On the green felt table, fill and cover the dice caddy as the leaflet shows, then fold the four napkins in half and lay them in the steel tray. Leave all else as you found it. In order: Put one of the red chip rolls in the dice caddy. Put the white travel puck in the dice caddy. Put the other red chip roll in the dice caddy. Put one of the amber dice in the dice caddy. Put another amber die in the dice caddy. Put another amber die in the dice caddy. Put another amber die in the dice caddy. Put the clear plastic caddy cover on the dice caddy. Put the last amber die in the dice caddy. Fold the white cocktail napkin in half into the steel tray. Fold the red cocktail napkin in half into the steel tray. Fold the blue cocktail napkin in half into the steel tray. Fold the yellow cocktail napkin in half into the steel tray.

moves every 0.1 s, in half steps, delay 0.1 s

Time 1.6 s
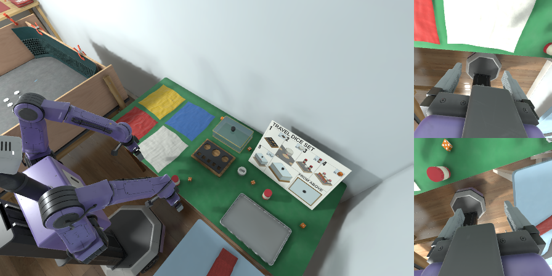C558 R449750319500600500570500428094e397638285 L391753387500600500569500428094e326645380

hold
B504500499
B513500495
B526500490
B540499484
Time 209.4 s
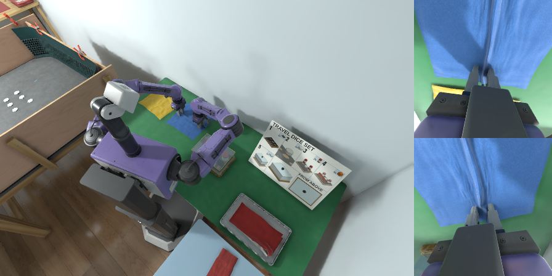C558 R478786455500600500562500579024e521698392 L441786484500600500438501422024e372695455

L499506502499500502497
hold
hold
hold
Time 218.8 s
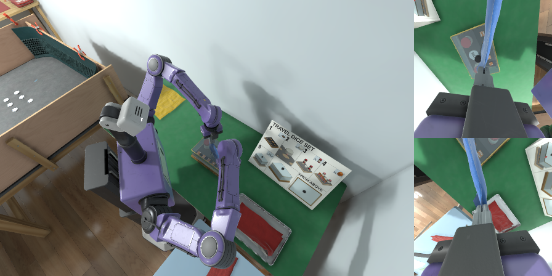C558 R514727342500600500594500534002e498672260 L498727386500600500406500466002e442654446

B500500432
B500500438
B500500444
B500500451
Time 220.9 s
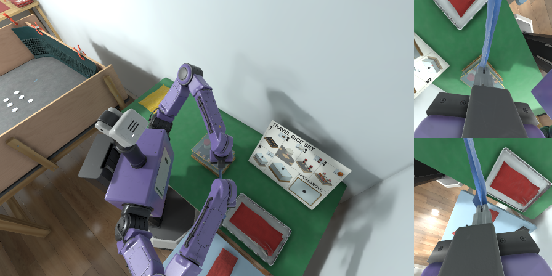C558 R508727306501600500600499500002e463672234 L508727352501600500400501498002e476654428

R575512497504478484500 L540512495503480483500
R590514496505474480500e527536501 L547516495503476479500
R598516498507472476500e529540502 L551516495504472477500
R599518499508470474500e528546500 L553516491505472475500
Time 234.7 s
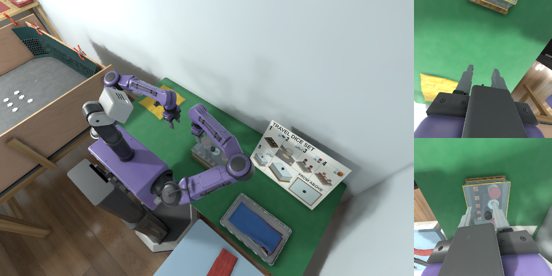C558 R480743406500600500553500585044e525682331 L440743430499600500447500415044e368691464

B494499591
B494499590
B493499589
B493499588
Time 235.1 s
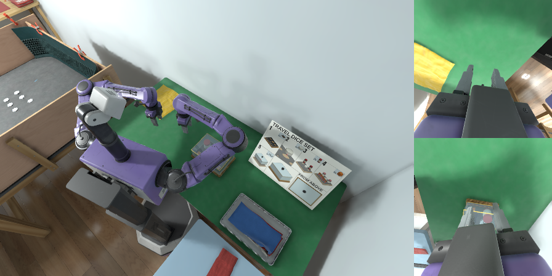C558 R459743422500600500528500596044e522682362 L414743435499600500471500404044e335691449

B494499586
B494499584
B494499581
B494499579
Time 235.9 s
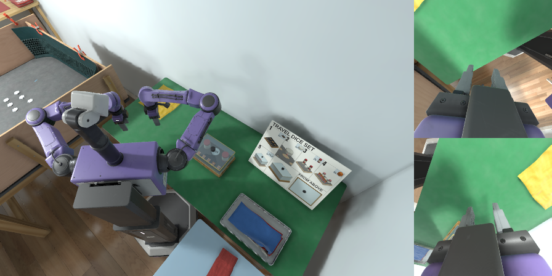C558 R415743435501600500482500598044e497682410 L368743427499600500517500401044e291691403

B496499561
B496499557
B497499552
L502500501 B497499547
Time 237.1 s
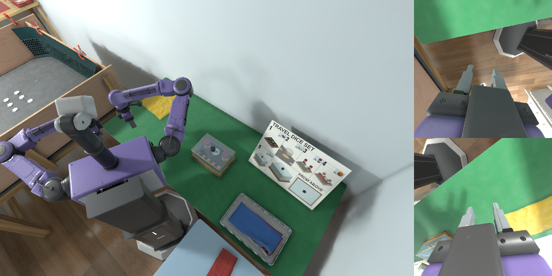C558 R380743431501600500450500587044e463682437 L339743408500600500549500413044e274691356

B504500495
B511499482
B519499467
R501502505 L502502508 B527499456
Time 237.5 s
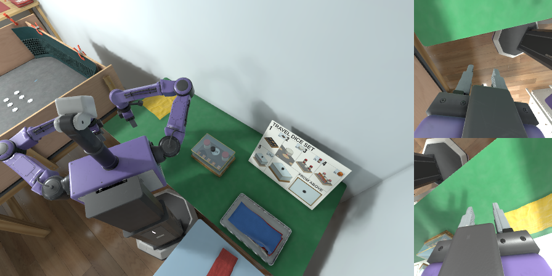C558 R382743434501600501453500588044e465682437 L341743411500600500546500411044e274692360

B533498447
B539498438
R503500502 B542497431
B544497426
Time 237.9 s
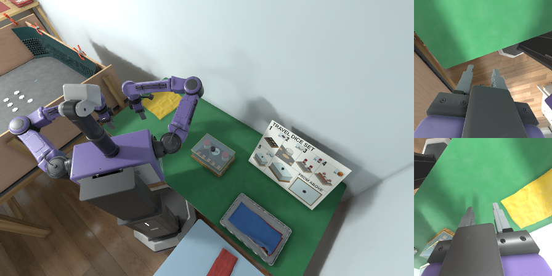C558 R395743449501600500469500595044e476682438 L351743434500600500531500405044e276692392

B544497424
B544497427
B541497430
B536498438
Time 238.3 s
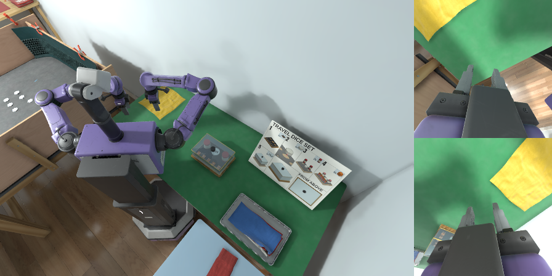C558 R416743465501600500490500599044e492682436 L369743460499600500510500400044e287692434

B529498449
R498498496 B522499461
B515499474
B507499489
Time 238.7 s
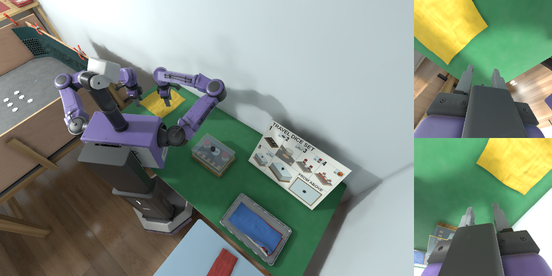C558 R431743472500600500504500600044e503682432 L384743474499600500496500400044e300692463

L495500497
R497498498
L498498496
hold
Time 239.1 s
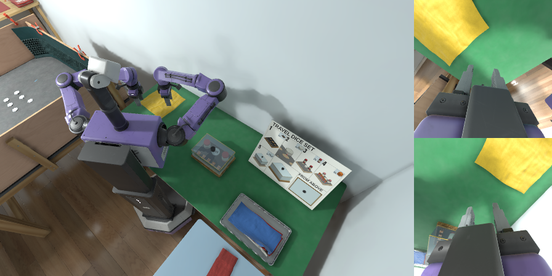C558 R431743472501600500505500600044e504682433 L384743474499600500495500400044e301692466

hold
hold
hold
hold
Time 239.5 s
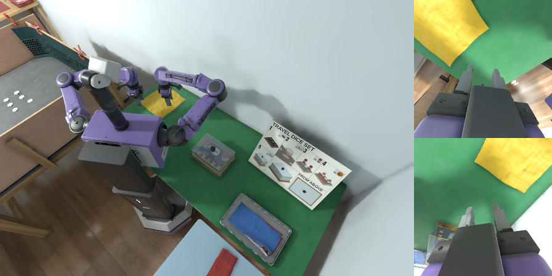C558 R431743472501600500505500600044e504682432 L385743475499600500495500400044e302692466

R499504506500504500500 L499504513500504500500 B500500500
R497508514500508500500 L499508530501508498500
R495516525500518500500 L497516554499516497500
R492520534500524500500 L497520574499522497500
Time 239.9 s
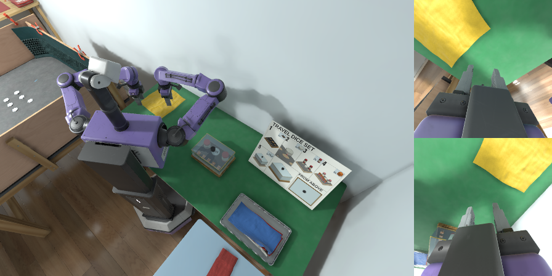C558 R431744474501600500508500600044e504682433 L385744477500600500491500400044e302692467

R488524541500530500500 L498526589500530500500e513538514
R486526545502532501500 L500526597500532500500e522540517
R485528547502532501500 L501528599501534498500e529542519
R485528547502532501500 L503528600501534498500e531540518
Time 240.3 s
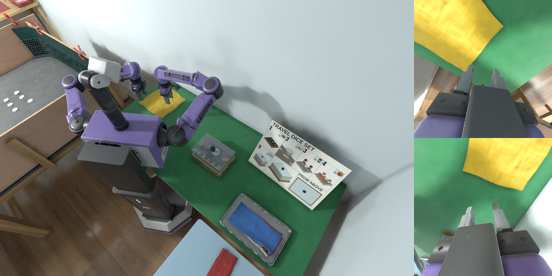C558 R429748481500600500527500596044e500682437 L384748493500600499474499404044e304698469

R482526547500534500500 L504528599503534499500e532538516
R482528547500534500500 L504528599503534499500e540538518
R480528551502534501500e463512529 L506526598503534499500
R478526550502532501500e464514528 L509526597503534499500
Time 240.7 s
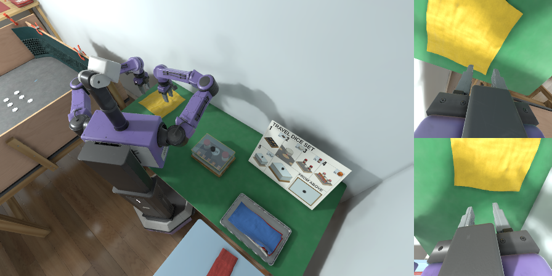C558 R426753490500600499546500589044e494683442 L384753512500600499454499411044e310705472

R478528547502532501500e463518525 L510528591503532499500
R480522544502530501500e460512526 L510522584501530498500
R482518536500524500500 L506518566501524498500
R488512525500516500500 L505512547503518499500
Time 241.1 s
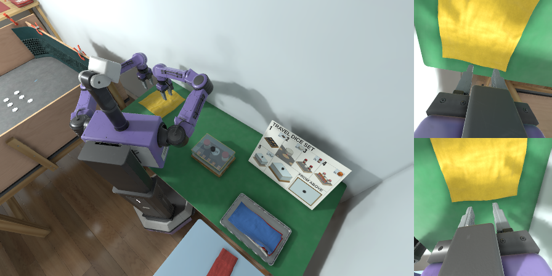C558 R422758499500600500563500578044e487685447 L386758528500600499437499422044e320711475

R492506514 L506506526
R497502505502504501500
R500500500
hold
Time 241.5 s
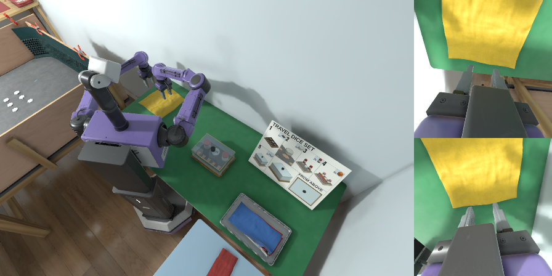C558 R421759501500600500567500574044e483686449 L386759532500600500433499426044e326712476

hold
hold
Le498494499
Le495472501
Re500502500 Le496450500
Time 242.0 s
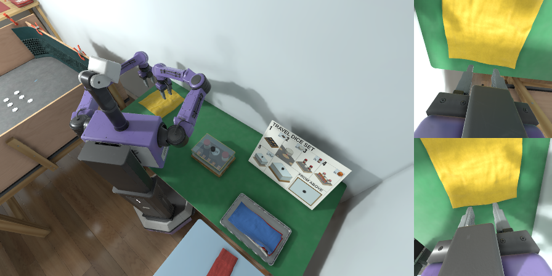C558 R421759501500600500567500574044e484686448 L386759532500600500433500426044e325712476

Le497440498
Le504436498
Le508432493
Le512434491
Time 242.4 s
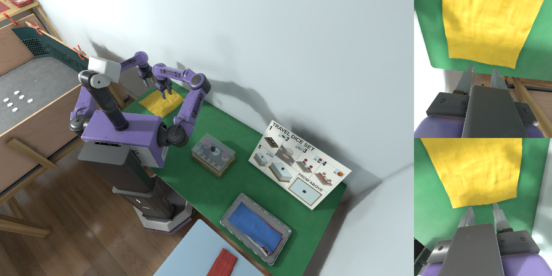C558 R421759501500600500567500574044e484686448 L386759532500600500433500426044e325703475

L499498502e518434489
Le523438488
Le527440485
Le532444484
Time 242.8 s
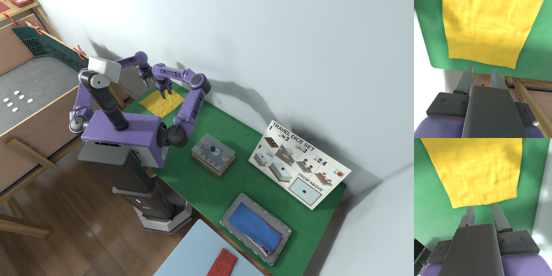C558 R421759501500600500567500574044e484686448 L386759532500600500432500426044e328691474

Le536446481
L499498502e533456482
Le520472489
hold
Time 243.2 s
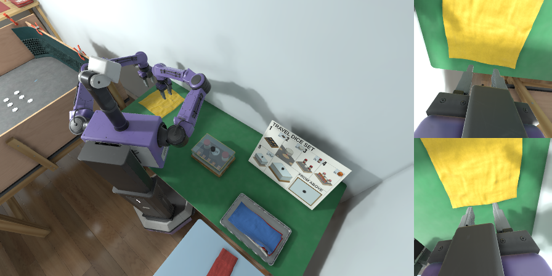C558 R421759501500600500567500574044e484686448 L386759532500600500432500426044e335681471

hold
R500502500 L498502499
R501510498 L499510497500498500500
R501522498 L500522496
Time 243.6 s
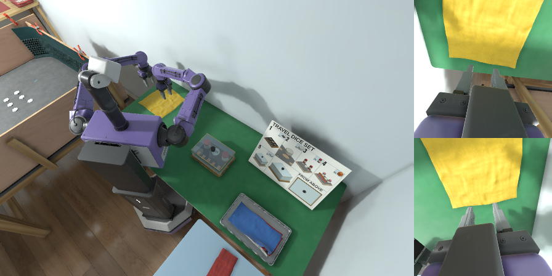C558 R421759501500600500567500574044e484686448 L386759533500600500432500426044e336680471

R500542496 L500542496
R499558493e500528509 L501558494
R500568491e501536510 L501568494
R502568492e499536511 L501570494
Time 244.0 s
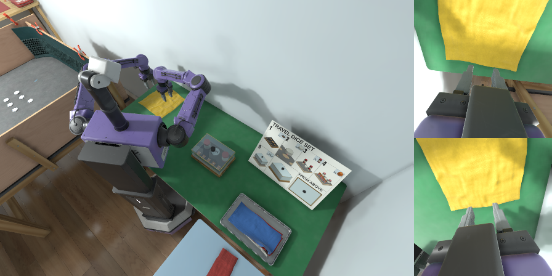C558 R421766500500600500567500574044e484689449 L386766532500600500433500426044e336682471

R503564495501500498500e498530508 L499564495
R499558497e492528509 L498558496
R500548500e496526507 L499548497
R500542500 L500540500
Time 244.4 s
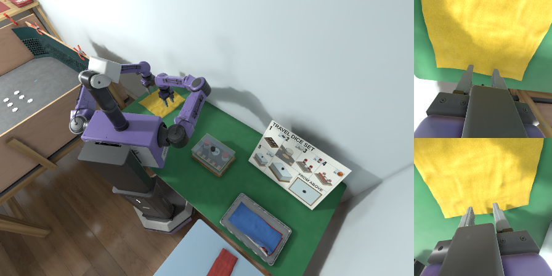C558 R421778499501600500567500574044e483695451 L386778531500600500433500426044e337688473

R501534498 L500532500
R501526498 L500526500
R500518500 L501520498
R500512500 L500514500
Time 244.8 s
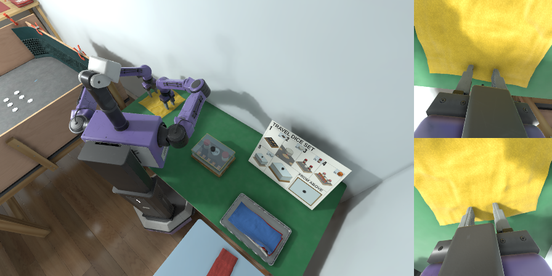C558 R421784499501600500567500574044e483698452 L386784531500600500433500426044e338691474

R500510500 L500508500
R500506500 L500506500
hold
hold
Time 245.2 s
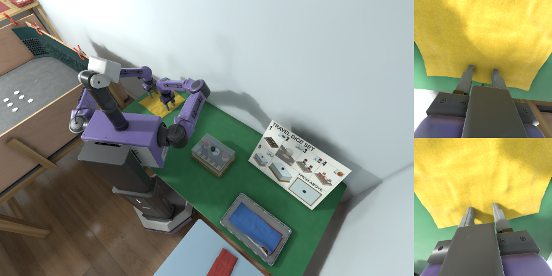C558 R421786499501600500567499574044e482699452 L386786531500600500433500426044e338692474

L500504500500500500500
hold
hold
R500504500500500500496 L500504500500500500497
R500504500500500500490 L500504500500500500490
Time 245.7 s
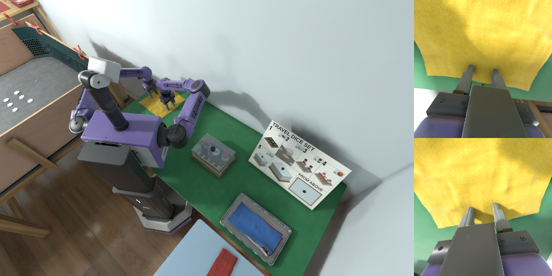C558 R421786499501600500567499574044e482699452 L386786531500600501433500426044e338692474

hold
hold
hold
R502504501500500500494 L500504500498500499494
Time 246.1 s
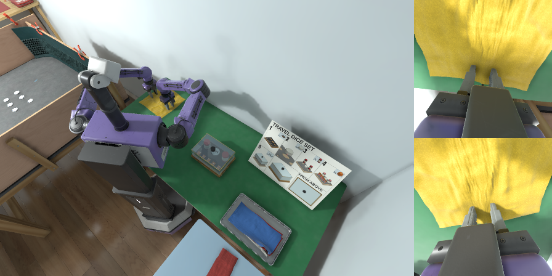C558 R421786499500600500567500574034e482699452 L386786531500600501433501426034e338692474

hold
hold
hold
R502504501500500500494 L500506500500500500494
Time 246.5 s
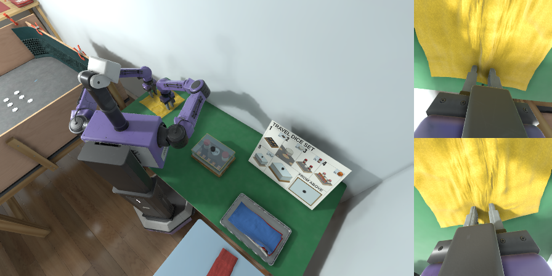C558 R421786499500600500567500574028e482699452 L386786531501600500433501426028e338692474

hold
hold
hold
R501504503500500500494 L500506500499500502494
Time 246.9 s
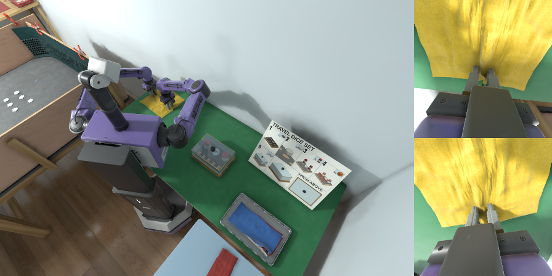C558 R421786499500600500567500574022e483699452 L386786531500600501433501426022e338692474

hold
hold
L498506499498500499500
hold
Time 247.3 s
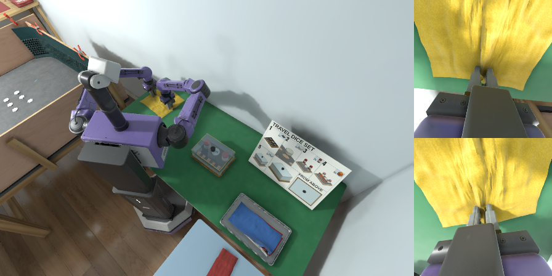C558 R421786499500600500567500574016e482699452 L386786531500600501433500426016e339692474

hold
hold
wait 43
R502506501501500498494 L500506500500500500494
hold
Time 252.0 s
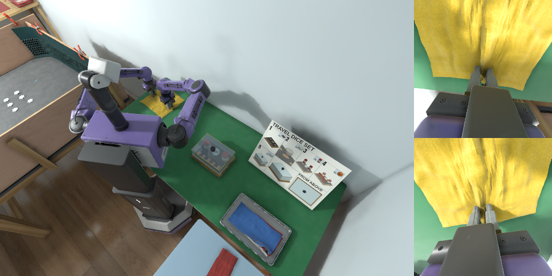C558 R421786499500600500567500574014e482699452 L386786531500600501433501426016e338692474

R502506501498500499497
R502506501498500499495 L500506500497500501497
R502506501500500500504 L500506500497500501495
L498506499498500499504
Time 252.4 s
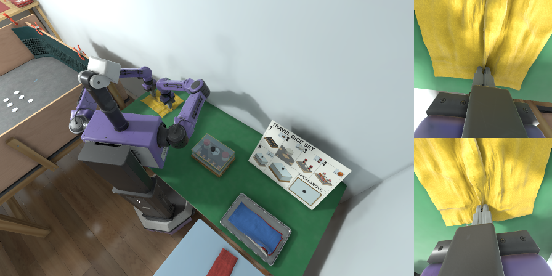C558 R421786499500600500567500574002e482699452 L387786531500600500433500426002e338692474

L497506501500500500500
hold
hold
hold
R502506501498500499495 L499506502500500500495
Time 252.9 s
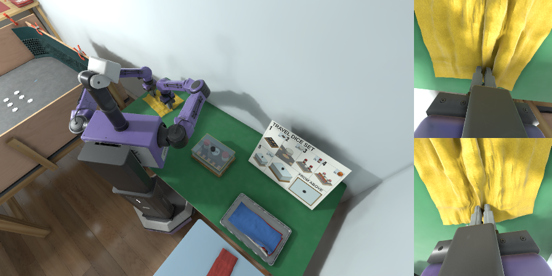C558 R421786499500600501567500574009e482699452 L387786531500600501433501426009e338692474

R502506501498500499495 L499506502500500500495
L497506501500500500495
hold
hold
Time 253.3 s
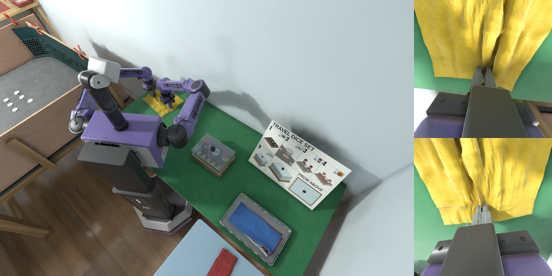C558 R421786499500600500567500574002e482699452 L387786531500600501433501426009e338692474

hold
L499506502
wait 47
R502500501 L499502502497502501500
R502494501 L499496502
